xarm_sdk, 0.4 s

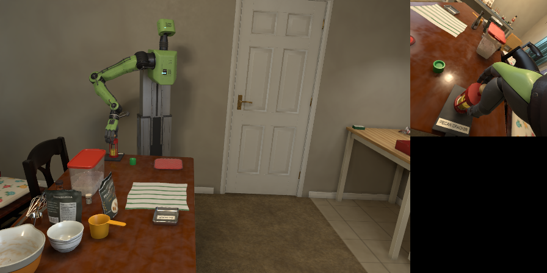R 264 -417 129, -3 2 -100, 84 -54 -4, 66, tips 16 6 124, 21 88 126, 4 87 125, -13 88 122. Base. Camera 2306 -872 773, -84 47 -28, 47 88 6
arm.set_servo_cartesian([263.6, -417.1, 128.8, -178.0, 0.1, 57.2])
arm.set_gripper_position(586)
arm.move_thumb(16.2, 6.3, 124.5)
arm.move_index(21.4, 87.6, 125.6)
arm.move_middle(3.8, 87.2, 125.0)
arm.move_ring(-12.7, 87.5, 121.5)
base.move(0.0, 0.0, 0.0)

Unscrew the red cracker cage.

arm.set_servo_cartesian([264.7, -421.8, 129.2, -177.8, 0.2, 7.4])
arm.set_gripper_position(588)
arm.move_thumb(14.9, 6.3, 124.5)
arm.move_index(21.2, 88.0, 125.5)
arm.move_middle(3.8, 86.9, 125.0)
arm.move_ring(-12.7, 87.7, 121.6)
base.move(-0.1, 0.0, 0.0)
